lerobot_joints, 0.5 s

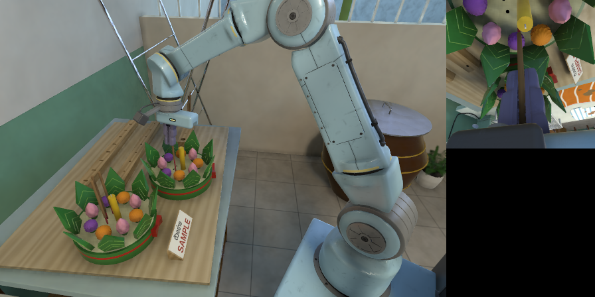R joints 10 29 16 92 -18 72 61, 577 43 172, -3 16 -99, -98 -21 0, 4. Torso joints 440. Base. Camera 121 448 547, 47 -68 -56, -82 -57 1
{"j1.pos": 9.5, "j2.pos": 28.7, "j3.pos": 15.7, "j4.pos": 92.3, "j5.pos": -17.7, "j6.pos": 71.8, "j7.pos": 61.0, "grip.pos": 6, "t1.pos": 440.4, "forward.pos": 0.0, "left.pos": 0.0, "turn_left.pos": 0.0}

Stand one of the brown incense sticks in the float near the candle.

{"j1.pos": 9.6, "j2.pos": 29.1, "j3.pos": 15.6, "j4.pos": 93.0, "j5.pos": -17.2, "j6.pos": 70.6, "j7.pos": 61.3, "grip.pos": 0, "t1.pos": 440.4, "forward.pos": 0.0, "left.pos": 0.0, "turn_left.pos": 0.0}
